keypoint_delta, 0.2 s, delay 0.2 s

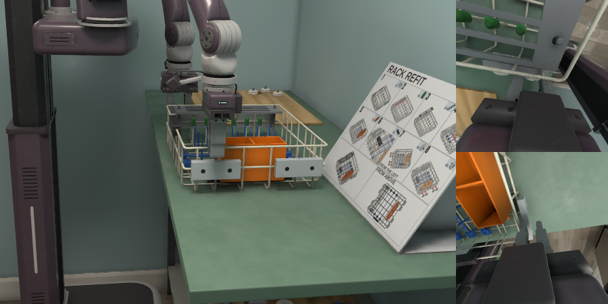R -9 355 1109, 0 100 -1, 20 -1 -98, 19. L -117 399 1522, 0 100 0, -98 0 -20, 34. Base. Camera 459, 1 31 95, 100 -4 0

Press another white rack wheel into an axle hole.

R499501506498500506500500497 L501501491511500500491499496
